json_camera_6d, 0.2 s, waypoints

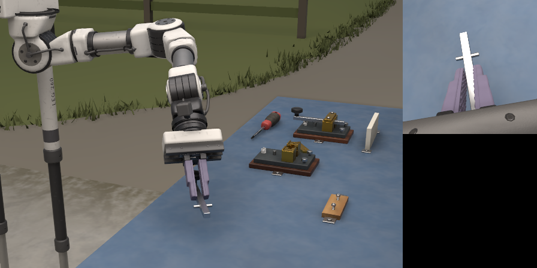R -4 108 1108, 13 87 -47, -98 6 -17, 11. Base. Camera 1375, 0 -95 -31
{"arm": {"position": [-0.004, 0.108, 1.108], "rotation": [0.116, -0.488, -0.865, -0.984, 0.062, -0.167], "gripper": 0.011}, "base": [0.000, 0.000, 0.000]}

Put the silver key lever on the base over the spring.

{"arm": {"position": [0.029, 0.076, 1.161], "rotation": [0.242, -0.497, -0.833, -0.936, 0.108, -0.336], "gripper": 0.000}, "base": [0.000, 0.000, 0.000]}
